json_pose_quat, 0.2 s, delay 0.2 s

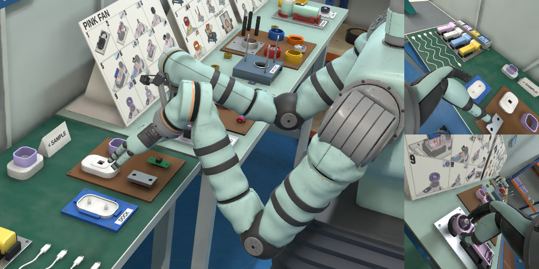R 544 -192 67, 0 0 -100, 19 -98 0, 33, tips 13 18 104, 20 64 105, 5 63 105. L 486 178 175, 51 -56 -66, -35 -83 43, 81, tips 13 10 103, 18 -89 104, 3 -90 105. Base. Camera -34 1239 897, 29 -82 -50, -92 -38 10
{"right": {"position": [0.544, -0.192, 0.067], "rotation": [0.000, -0.995, -0.095, -0.001], "gripper": 0.033, "thumb": [0.013, 0.018, 0.104], "index": [0.020, 0.064, 0.105], "middle": [0.005, 0.063, 0.105]}, "left": {"position": [0.486, 0.178, 0.175], "rotation": [0.273, 0.904, -0.102, 0.312], "gripper": 0.081, "thumb": [0.013, 0.010, 0.103], "index": [0.018, -0.089, 0.104], "middle": [0.003, -0.090, 0.105]}, "base": [0.000, 0.000, 0.000]}

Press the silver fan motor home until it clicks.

{"right": {"gripper": 0.036, "thumb": [0.013, 0.015, 0.104], "index": [0.020, 0.063, 0.105], "middle": [0.005, 0.064, 0.105]}}
